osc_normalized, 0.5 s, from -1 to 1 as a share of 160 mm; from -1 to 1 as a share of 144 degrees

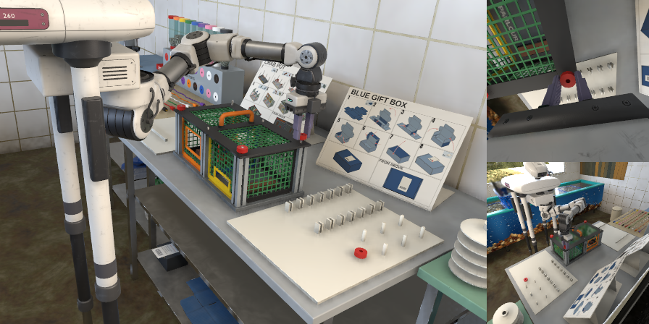R 701 -135 997, 1 0 -100, 100 -3 1, 27. Base. Camera -86 -980 1405, 52 75 -41, 83 -55 6

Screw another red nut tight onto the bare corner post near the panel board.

[0.001, 0.002, -0.016, 0.000, 0.000, 0.000, 1.00, 0.000, 0.000, 0.000]
